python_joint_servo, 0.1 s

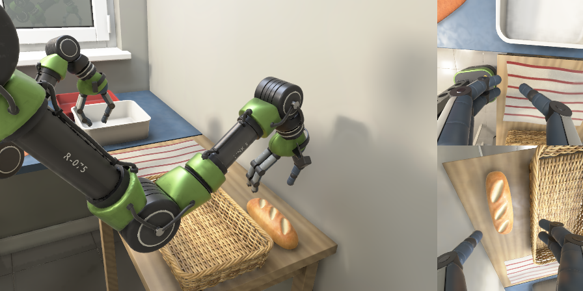R joints 3 28 96 1 -90 -164, 649 -225 936, -8 19 -98, -96 25 13, 94, tips 0 -56 146, 12 55 147, -12 55 147. L joints 27 7 128 25 -101 153, 467 365 940, 0 0 -100, 98 -21 0, 30, tips 0 24 146, 12 -23 147, -12 -23 147. Torso joints 573. Base. Camera 42 -697 1389, 60 67 -43, 76 -65 5
right.servo_j([0.058, 0.497, 1.674, 0.018, -1.576, -2.865])
right.gripper.move(0.094)
right.move_thumb(0.000, -0.056, 0.146)
right.move_index(0.012, 0.055, 0.147)
right.move_middle(-0.012, 0.055, 0.147)
left.servo_j([0.470, 0.128, 2.234, 0.431, -1.763, 2.673])
left.gripper.move(0.030)
left.move_thumb(0.000, 0.024, 0.146)
left.move_index(0.012, -0.023, 0.147)
left.move_middle(-0.012, -0.023, 0.147)
torso.move(0.573)
base.move(0.000, 0.000, 0.000)

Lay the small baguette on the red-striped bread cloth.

right.servo_j([0.059, 0.500, 1.678, 0.018, -1.583, -2.866])
right.move_thumb(0.000, -0.055, 0.146)
right.move_index(0.012, 0.056, 0.147)
left.servo_j([0.471, 0.132, 2.236, 0.432, -1.768, 2.675])
torso.move(0.547)
